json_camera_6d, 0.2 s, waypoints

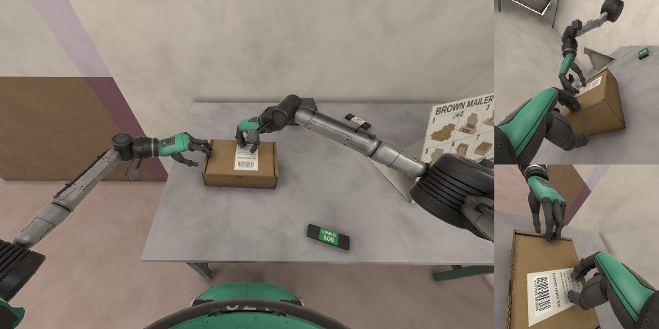R 2 -60 626, -3 61 79, -73 -56 40, 25, tips 14 27 124, 23 67 126, 6 67 126, -10 40 66, -21 39 59. L -154 -20 625, 56 38 74, -78 54 31, 51, tips 15 -14 124, 24 -79 125, 6 -81 125, -10 -40 66, -21 -39 59. Base. Head 0 46. Camera 1321, 0 -63 -78
{"right": {"position": [0.002, -0.060, 0.626], "rotation": [-0.685, 0.566, -0.459, -0.728, -0.558, 0.398], "gripper": 0.025, "thumb": [0.014, 0.027, 0.124], "index": [0.023, 0.067, 0.126], "middle": [0.006, 0.067, 0.126], "ring": [-0.010, 0.040, 0.066], "little": [-0.021, 0.039, 0.059]}, "left": {"position": [-0.154, -0.020, 0.625], "rotation": [0.286, 0.749, -0.598, -0.780, 0.545, 0.309], "gripper": 0.051, "thumb": [0.015, -0.014, 0.124], "index": [0.024, -0.079, 0.125], "middle": [0.006, -0.081, 0.125], "ring": [-0.010, -0.040, 0.066], "little": [-0.021, -0.039, 0.059]}, "base": [0.000, 0.000, 0.000], "head": [0.000, 0.800]}

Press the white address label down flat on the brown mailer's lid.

{"right": {"position": [0.001, -0.045, 0.619], "rotation": [-0.684, 0.565, -0.461, -0.728, -0.558, 0.398], "gripper": 0.026, "thumb": [0.016, 0.026, 0.124], "index": [0.023, 0.067, 0.126], "middle": [0.006, 0.067, 0.126], "ring": [-0.010, 0.040, 0.066], "little": [-0.021, 0.039, 0.059]}, "left": {"position": [-0.153, -0.016, 0.630], "rotation": [0.286, 0.743, -0.605, -0.788, 0.541, 0.293], "gripper": 0.048, "thumb": [0.015, -0.013, 0.125], "index": [0.024, -0.079, 0.125], "middle": [0.006, -0.074, 0.125], "ring": [-0.010, -0.040, 0.066], "little": [-0.021, -0.039, 0.059]}, "base": [0.000, 0.000, 0.000], "head": [0.000, 0.800]}
